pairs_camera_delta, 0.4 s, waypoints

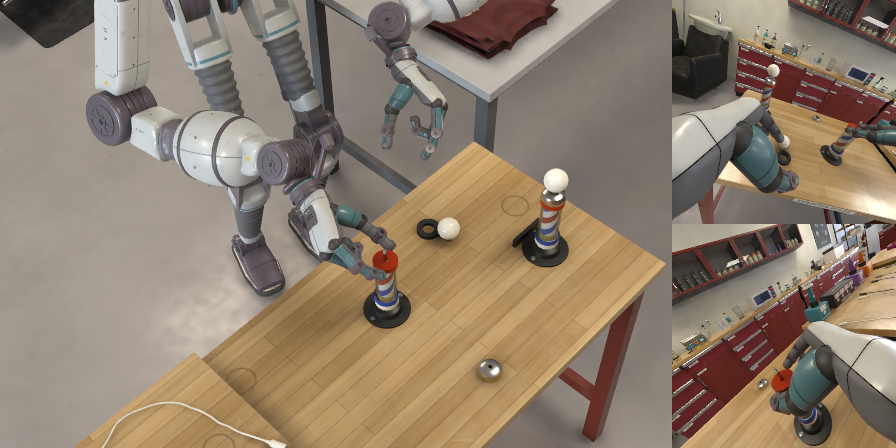R 80 62 1778, 86 47 18, -25 71 -66, 33, tips 21 21 153, 22 93 155, 9 56 79. L 142 -154 1965, -29 96 6, -90 -29 32, 39, tips 22 -17 154, 21 -98 155, 9 -54 93. Base. Camera 1565, -6 -64 -77

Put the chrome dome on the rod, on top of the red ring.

R: position x=-15 y=-15 z=-6 rotation rx=+0.0 ry=+0.5 rz=+0.6 grip=+6 thumb thumb_x=+0 thumb_y=-4 thumb_z=+0 index index_x=-1 index_y=+5 index_z=+0 middle middle_x=+0 middle_y=-1 middle_z=+12 | L: thumb thumb_x=+0 thumb_y=+1 thumb_z=+0 index index_x=+0 index_y=+0 index_z=+0 middle middle_x=+0 middle_y=-1 middle_z=+0 | base forward=+0 left=+0 turn_left=+0.0
